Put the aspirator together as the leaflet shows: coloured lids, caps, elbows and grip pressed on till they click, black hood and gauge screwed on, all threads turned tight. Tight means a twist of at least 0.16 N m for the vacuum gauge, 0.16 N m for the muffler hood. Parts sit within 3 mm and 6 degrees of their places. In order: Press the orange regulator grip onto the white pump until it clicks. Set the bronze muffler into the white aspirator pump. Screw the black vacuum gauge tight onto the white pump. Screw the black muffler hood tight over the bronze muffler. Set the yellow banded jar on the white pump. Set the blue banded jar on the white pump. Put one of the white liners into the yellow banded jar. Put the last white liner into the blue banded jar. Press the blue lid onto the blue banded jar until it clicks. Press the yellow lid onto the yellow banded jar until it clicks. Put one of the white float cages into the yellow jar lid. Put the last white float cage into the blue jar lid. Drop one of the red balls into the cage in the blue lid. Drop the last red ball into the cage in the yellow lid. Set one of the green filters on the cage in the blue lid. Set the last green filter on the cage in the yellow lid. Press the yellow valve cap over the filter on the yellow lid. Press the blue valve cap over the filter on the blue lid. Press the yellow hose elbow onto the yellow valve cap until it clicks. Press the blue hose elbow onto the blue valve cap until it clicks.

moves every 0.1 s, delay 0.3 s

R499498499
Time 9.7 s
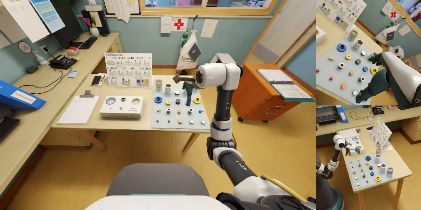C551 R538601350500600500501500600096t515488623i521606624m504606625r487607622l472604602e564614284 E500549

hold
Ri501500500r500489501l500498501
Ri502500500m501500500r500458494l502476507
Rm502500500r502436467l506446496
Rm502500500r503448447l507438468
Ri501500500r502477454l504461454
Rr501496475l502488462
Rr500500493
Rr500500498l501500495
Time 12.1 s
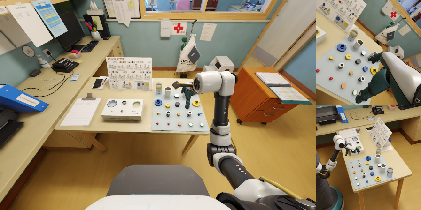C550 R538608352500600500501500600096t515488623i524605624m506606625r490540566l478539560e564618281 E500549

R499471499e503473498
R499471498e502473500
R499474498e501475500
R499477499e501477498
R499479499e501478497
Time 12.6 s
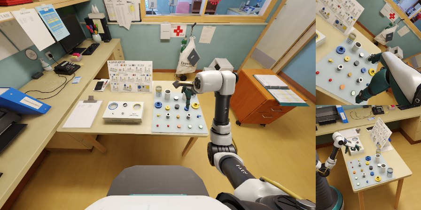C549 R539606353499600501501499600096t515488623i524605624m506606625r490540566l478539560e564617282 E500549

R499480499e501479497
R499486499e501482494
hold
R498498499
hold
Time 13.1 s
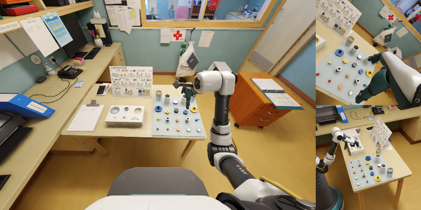C549 R539606354499600501501499600096t515488623i524605624m506606625r490540566l478539560e564618283 E500549

hold
hold
hold
B500499504
B500498512
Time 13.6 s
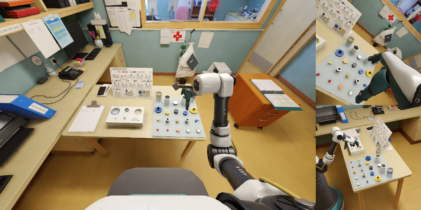C549 R538608354499600501501499600096t515488623i524605624m506606625r490540566l478539560e564618282 E500549

B501496523
B501495535
B502493546
B502491555
B502490563
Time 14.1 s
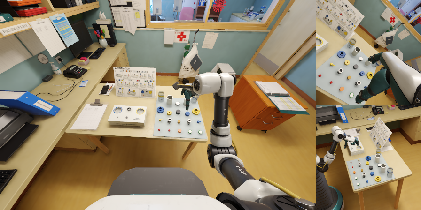C549 R539608354499600501501499600096t515488623i524605624m506606625r490540566l478539560e565618281 E500549

B503489570
B503488576
B503488581
B503488582
B504487583
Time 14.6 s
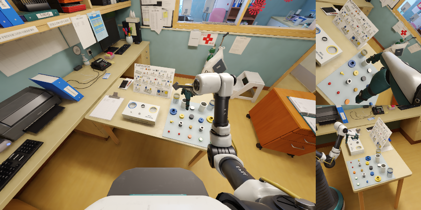C549 R539608354499600501501499600096t515488623i524605624m506606625r490540566l478539560e565618280 E500549

B504487581
B503488578
B502488574
B502489567
B502491559
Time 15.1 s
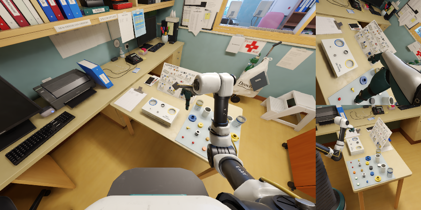C549 R538608354499600501500499600096t515488623i524605624m506606625r490540566l478539560e564618282 E500549

B502492551
B502494541
B501495530
B501497518
B500499508
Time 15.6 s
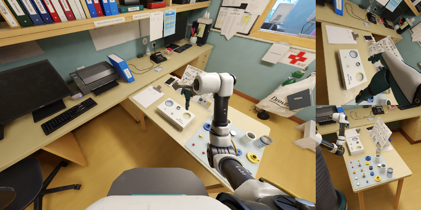C549 R538608354499600501500499600096t515488623i524605624m506606625r490540566l478539560e564618281 E500549

hold
hold
hold
hold
hold
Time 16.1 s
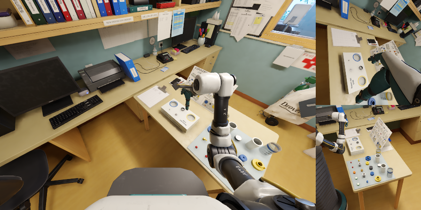C549 R538608354499600501501499600096t515488623i524605624m506606625r490540566l478539560e564618282 E500549

E490499
E466497
E432494
E400491
E379489
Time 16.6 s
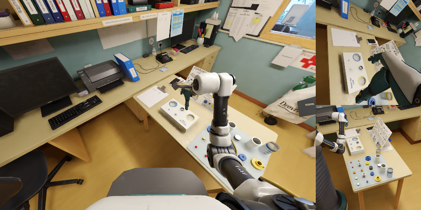C549 R536608355499600501499499600096t515488623i524605624m506606625r490540566l478539560e563618283 E499549

E377489
E393491
E425494
hold
hold
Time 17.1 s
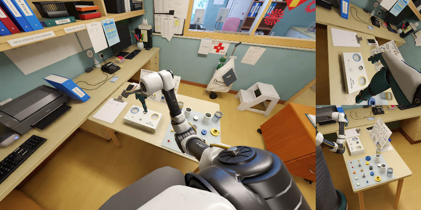C546 R469609356498600500448499586096t515488623i524605624m506606625r490540566l478539560e528619308 E469546

hold
hold
hold
hold
hold
hold
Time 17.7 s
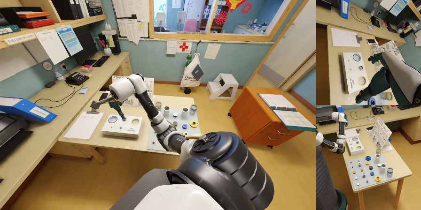C545 R444609348498600500432499574096t515488623i524605624m506606625r490540566l478539560e512619312 E457545

R499499497500500501500
R497499496499500503500
R495499495498501505500
R493499493497501507500
R491500491496501508500
R490500489495502510500
R488499487494502513500
R487497485492502515500
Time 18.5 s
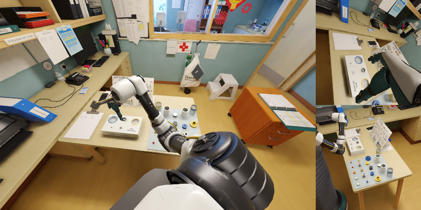C545 R442609346491600496433496574096t515488623i524605624m506606625r490540566l478539560e513620312 E457545

R486496482490502517500
R486494480487503518500
R486492478484504520500
R487489476482504521500
R488486475479504522500
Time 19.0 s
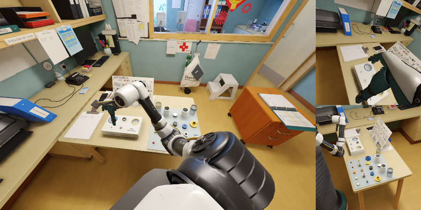C545 R434609339467593484438491578096t515488623i524605624m506606625r490540566l478539560e517623309 E457545

R490482474475504523500
R493478475471504524500
R497474476468505525500
R501470479465505526500
R505466483461505526500
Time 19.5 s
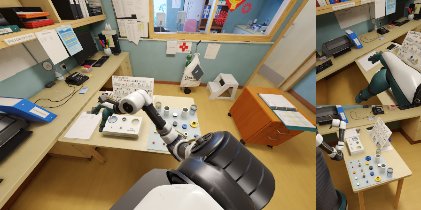C545 R428602328437568462445496584096t515488623i524605624m506606625r490540566l478539560e524626303 E457545

R510464489458504525500
R514463496455503525500
R519463504452503526500
R523465511450503526500
R527468518448502526500
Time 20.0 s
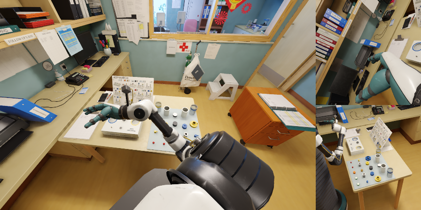C545 R429583318416495446447530580096t515488623i524605624m506606625r490540566l478539560e535630296 E457545

R531472526446501526500
R534479533445501527500
R536488537445500527500
R538496541444500528500
R538505542445500528500
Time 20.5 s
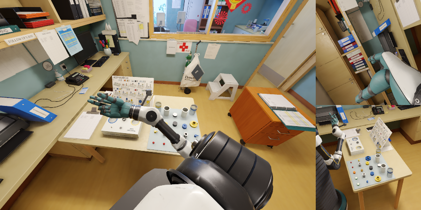C545 R443564329434426488428557540096t515488623i524605624m506606625r490540566l478539560e545631289 E457545

R538515542446501529500
R537525540447502530500
R537533537447503530500e512499483
R535540532448504530500e515497487
R533546527450506530500e515496488
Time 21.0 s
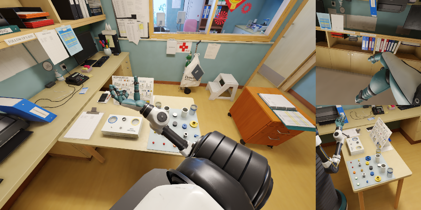C545 R465567353474428564405529494096t515488623i524605624m506606625r490540566l478539560e555630283 E457545

R531551521452508529500
R529554514454510528500
R528556507456512527500
R526556501459513526500
R525555495461515524500
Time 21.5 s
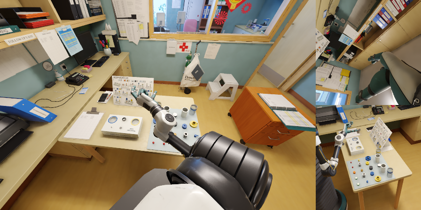C545 R484593368503499600404472502096t515488623i524605624m506606625r490540566l478539560e562628275 E457545

R523553491463516521500
R521551486465516519500
R519547483468517517500
R518542480471517515500
R516538478473518513500
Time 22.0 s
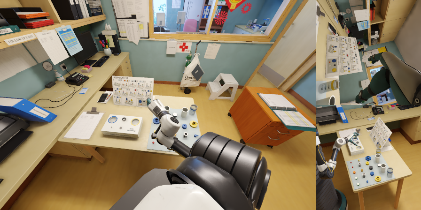C545 R498624366510566575429452551096t515488623i524605624m506606625r490540566l478539560e568626270 E457545

R515533478475517510500
R513530478477516508500
R512526478480514507500
R511522479483513505500
R510518482486512504500
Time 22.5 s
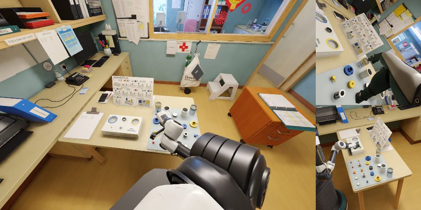C545 R507645354505594533460471587096t515488623i524605624m506606625r490540566l478539560e572624265 E457545

R508515484487511503500
R506511487490508502500
R504507490492506501500
R502505492495504500500
R500503495497503500500
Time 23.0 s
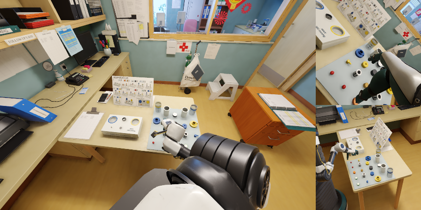C545 R512656344501600506482494598096t515488623i524605624m506606625r490540566l478539560e575621263 E457545

hold
hold
hold
hold
hold
R497498500
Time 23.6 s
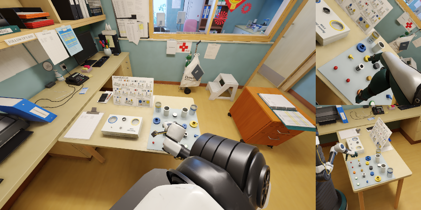C545 R513658340500600500487500599096t515488623i524605624m506606625r490540566l478539560e575621262 E457545

hold
R497498500
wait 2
R498499500
R499501500t500510501i500486501m500489500
R502506499t500512501i500485501m500488500
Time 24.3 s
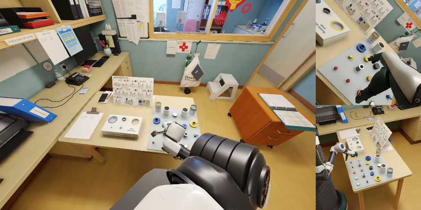C545 R513658341500600500487500599096t515488623i524605624m506606625r490540566l478539560e575622262 E457545

R508515498t500513501i500487500m500488500
R516526498t500512500i500489500m500488500
R522535497t500513500i500488500m500488500
R526541497500499500500t500512500i500489500m500488500
R526542496t500505500i500495500m500495500
R525541496t500504500i500498500m500495500
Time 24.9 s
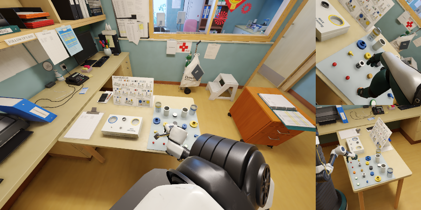C545 R518666340500600500487500599069t515504624i524586625m506590625r490540566l478539560e579618261 E457545

R520533497t500503500m500496500
R513523498500500500500t500501500i500499500m500499500
R507512499t501511499i500494499m500494499r500501498l501500498
Rt500503500i500498500m500498500r500501500l501500500
R500500500t499500500i500501500m500499500
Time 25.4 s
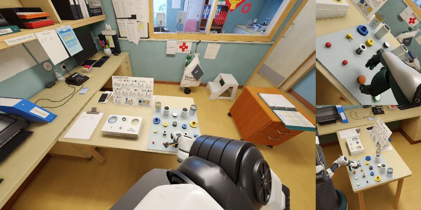C545 R530685338500600500486500599049t515514624i524578625m506579625r490540566l478539560e586612258 E457545

Rt499496500r500500501l500500501
hold
Rt500505500i500495500m500495500
R499502500t500505500i500495500
R499506500t500505500i500495500m500495500
R498510500t500504500i500495500m500495500
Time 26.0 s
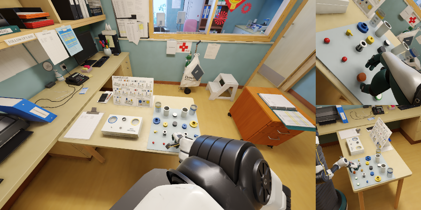C545 R532688338500600500486500599046t515516624i524578625m506577625r490541566l479539560e586612258 E457545

R498511500t500504500i500495500m500495500
R498510500i500495500m500495500
R499508500t500504500i500495500m500495500
R499505500t500504500i500495500m500495500
Rt500504500i500495500m500495500
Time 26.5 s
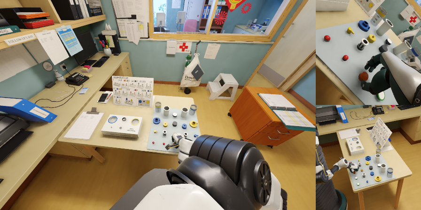C545 R531691338500600500486500599032t515523624i524570625m506569625r490541566l479539560e583614257 E457545

Rt500499500i500499500m500495500
R499499500t500506499i499497499m500497499l500500499
Rt501515496i499494498m500494497r500500497l500500497
Rt502523493i499491497m500492496l501500497
Ri499491497m500492496r500500497
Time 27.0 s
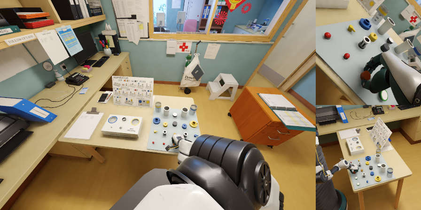C545 R532694338500600500486500599023t515526625i524564626m506564626r490541566l479539560e582616256 E457545

Rt502521494i499489497m500490496r500500497l501501497
Ri498489497
Rr500500497
R499493500r500500497l500500498
R498486501
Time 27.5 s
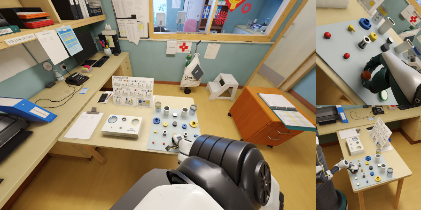C545 R532694338500600500486500599020t515529624i524564625m506563625r490540563l479539557e582616256 E457545

R490476504500498500500
R480469508500496500500r500501498l500501498
R466470515500494500500
R456476520500492500500
R449483522500490500500r499501499l500501499
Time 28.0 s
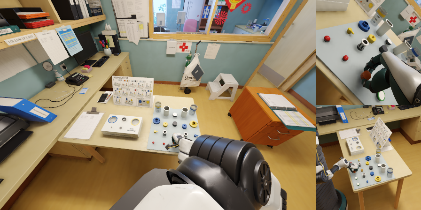C545 R531689339500600500486500599020t515528624i524563625m507563625r490540559l479540553e584614258 E457545

R448487523500490499500
R447491523500490499500
R447493523500490500500r500501499
R447494522500489500500
R447494521500490500500
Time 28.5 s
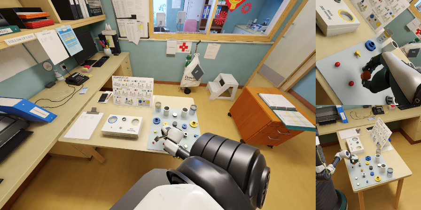C545 R513679347500600500473500596020t515528624i524563625m507563625r490541557l478541551e569625264 E457545

R446493519500490500500
R445493517500490500500
R445494514500490500500
R445494513500490501500
R444494511500490501500
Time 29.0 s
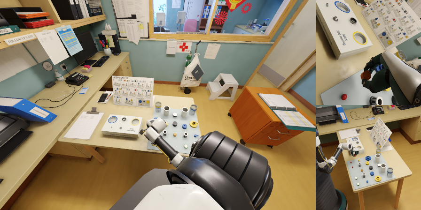C545 R484676359500600500455501589020t515529624i524563625m507563625r490542556l478542551e540635273 E457545

R444493509501490500500
R444494506501490500500
R444493504501490500500
R443494503500490501500
R444494502500490501500
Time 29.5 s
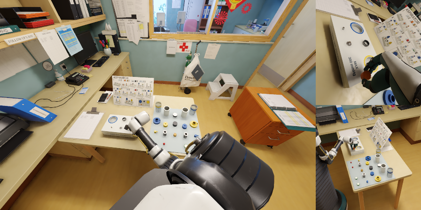C545 R456674366500600499440501580020t515529624i524563625m507563625r490542556l478542551e514633281 E457545

R444495502500490501500
R444495501501490500500
R448497501501492500500
R452499500500493501500
R465502500500496501500
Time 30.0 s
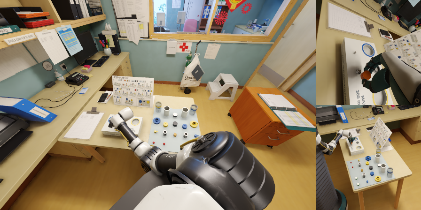C545 R428672369500600499427501568020t515529624i524563625m507563625r490542556l478542551e492624289 E457545

R479504500
R491504499
hold
R500498499
hold
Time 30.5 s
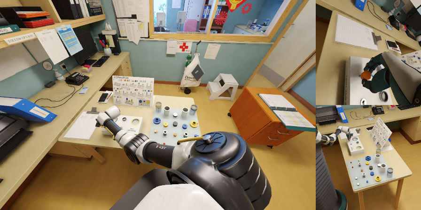C545 R408673370500600499420501560020t515529624i524563625m507563625r490542556l478542551e479611297 E457545

hold
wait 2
R502498498
hold
hold
R500498498
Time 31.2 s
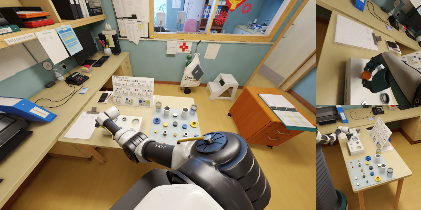C545 R407673370500600500420500560020t515529624i524563625m507563625r490542556l478542551e478610297 E457545

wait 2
R499500499
R499502499
R499504499
R500505499
R500505499501500500500
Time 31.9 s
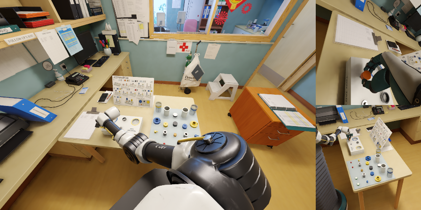C545 R407673370500600500420500560020t515529624i524563625m507563625r490542556l478542551e478610297 E457545

R500505499
R500504498
R500503498
hold
hold
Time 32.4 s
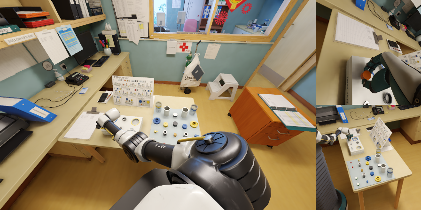C545 R407677370500600500420500560020t515529624i524563625m507563625r490542556l478542551e478609298 E457545

hold
R500501499t504530488i498484494m499485493
R500503499t505536484i497481492m499482491
R500504499t505537483i497479492m499481491r500501500
R500505498
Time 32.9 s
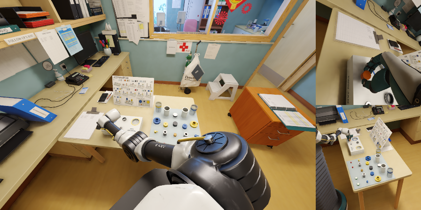C545 R407678370500600500420500560020t515529624i524563625m507563625r490542556l478542551e478609298 E457545

R500506498
R501507497
R501509497t508538483i495482493m496480491
R501510497
R501510498
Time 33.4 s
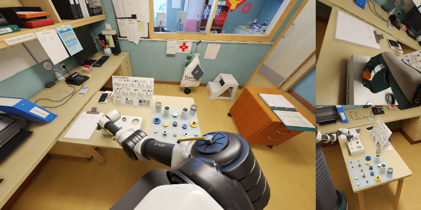C545 R406680370500600501420499560018t514529624i525562625m508563625r490543556l478542551e477608299 E457545

Rt510538483m503486493
Rt507538483m504485492
hold
hold
R500507496t505534486i497484494m499486493
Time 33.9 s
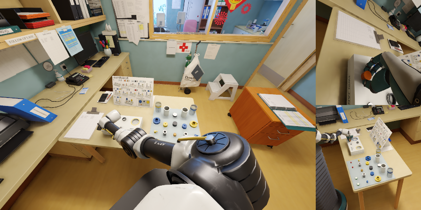C545 R406681371499600501420499560016t513529624i523561625m502559624r490543556l478542551e475606302 E457545

R500505496t504531488i498486495m499488494
R500501496t504528490i498487496m500489495
R501498497t504526491i498488496m501490495
R500496497t504525491
R499494497t503523492
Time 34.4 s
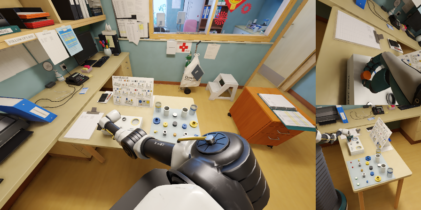C545 R406680371499600501420499560017t514529624i524562625m505560625r490543556l478542551e476607301 E457545

Ri497488496m499489495
R499494497t503522493m499489495
hold
Rt503521493
hold
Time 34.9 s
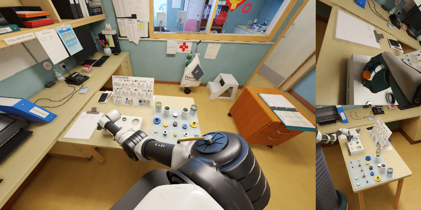C545 R407680369500600500420500560018t515529624i524563625m506561625r490543556l478542551e478609298 E457545

Rt501511497i499494498m500494497
Rt500500501i500499500m500499500
R499493498t500498500i500502500m500502500
R499494498t500496500i500504500m500504500
Rt501491499i500510499m500511499r500499502l500499501
Rt501487499i500512499m501515498r500500504l501497503
R500495499t501492500i500509500m501512499r500499505l500499504
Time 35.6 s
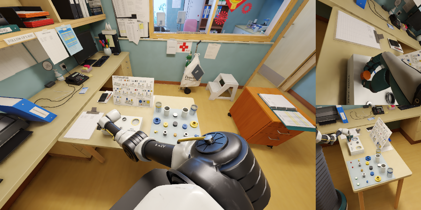C545 R407679369500600500420500560023t514527625i524565626m505564626r490543556l478542551e478609298 E457545

R500489499m501505500r500499503l500499503
R506481500500501500500m500500501r500497504l500501504
R517474500500503500500t500501500r500498504l501499504
R532475502500506500500m500499500r500499505l501499504
R546482504500510500500r500500502
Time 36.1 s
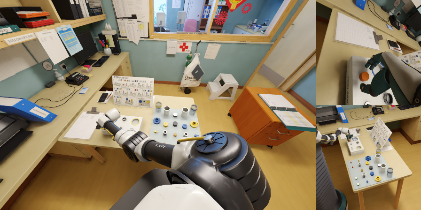C545 R407676370500600500420500560047t515516624i524577625m506578625r490542561l478540555e478609298 E457545

R554492505500513499500r500500501
R556499506500514499500
R556503506500514500500
R556505505499514500500
R556505504500513500500
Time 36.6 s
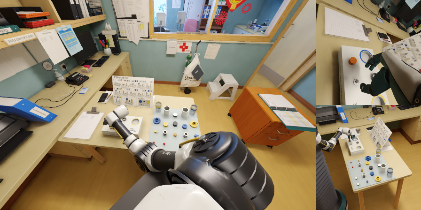C545 R426668372500600501430499572046t515516624i524577625m506577625r490540566l479539559e489621291 E457545

R556506503500513499500
R556506501500513499500
R556506500500514499500
R555506497500514500500
R556506495500514500500
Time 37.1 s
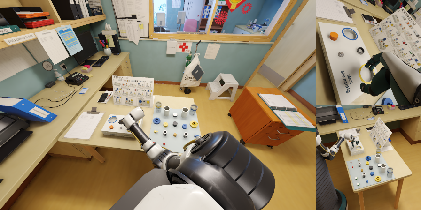C545 R454671374500600500449500586046t515516624i524577625m506577625r490540566l479539559e508631287 E457545

R555506493500513500500
R555506492500513499500
R554506490500513499500
R554506488500514499500
R554507486500514500500
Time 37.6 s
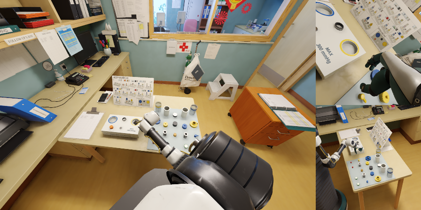C545 R483675372499600500471499596046t515516624i524577625m506577625r490540566l479539559e531634282 E457545

R553507485500513500500
R553508485499513500500
R553508485500514500500
R550509486500513499500
R546511487500510499500
